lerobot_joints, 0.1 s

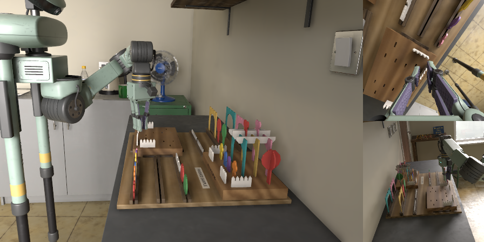R joints -59 111 60 133 54 96 -21, 500 -81 115, 0 0 -100, -87 -49 0, 16. Torso joints 601. Base. Camera 501 -1075 386, 13 96 -25, 99 -13 3
{"j1.pos": -59.1, "j2.pos": 111.0, "j3.pos": 59.5, "j4.pos": 133.5, "j5.pos": 54.0, "j6.pos": 95.7, "j7.pos": -21.0, "grip.pos": 13, "t1.pos": 600.8, "forward.pos": 0.0, "left.pos": 0.0, "turn_left.pos": 0.0}

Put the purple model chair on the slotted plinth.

{"j1.pos": -48.9, "j2.pos": 111.6, "j3.pos": 61.3, "j4.pos": 131.5, "j5.pos": 54.9, "j6.pos": 95.1, "j7.pos": -13.9, "grip.pos": 13, "t1.pos": 600.8, "forward.pos": -0.1, "left.pos": -0.2, "turn_left.pos": 0.0}
